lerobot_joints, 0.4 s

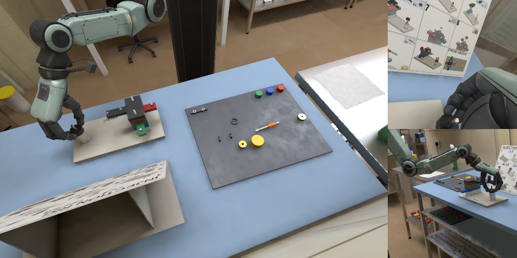R joints 22 22 87 6 -72 -10, 689 -204 86, 0 0 -100, 98 -21 0, 28, tips 18 32 148, 31 80 150, 8 79 149, -13 52 68. Torso joints 751. Base. Camera 936 246 600, -51 -14 -85, -20 98 -4
{"j1.pos": 22.1, "j2.pos": 21.9, "j3.pos": 86.6, "j4.pos": 6.5, "j5.pos": -71.8, "j6.pos": -10.3, "grip.pos": 24, "thumb_x.pos": 18.2, "thumb_y.pos": 32.1, "thumb_z.pos": 148.3, "index_x.pos": 31.2, "index_y.pos": 79.6, "index_z.pos": 149.8, "middle_x.pos": 8.1, "middle_y.pos": 78.6, "middle_z.pos": 149.2, "ring_x.pos": -13.4, "ring_y.pos": 52.1, "ring_z.pos": 67.5, "t1.pos": 751.5, "forward.pos": 0.0, "left.pos": 0.0, "turn_left.pos": 0.0}

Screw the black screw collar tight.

{"j1.pos": 17.2, "j2.pos": 21.5, "j3.pos": 87.2, "j4.pos": -9.3, "j5.pos": -73.2, "j6.pos": 14.7, "grip.pos": 10, "thumb_x.pos": 23.4, "thumb_y.pos": 61.1, "thumb_z.pos": 139.3, "index_x.pos": 28.2, "index_y.pos": 64.5, "index_z.pos": 145.8, "middle_x.pos": 7.2, "middle_y.pos": 66.4, "middle_z.pos": 145.2, "ring_x.pos": -13.3, "ring_y.pos": 52.2, "ring_z.pos": 67.6, "t1.pos": 751.4, "forward.pos": 0.0, "left.pos": 0.0, "turn_left.pos": 0.0}
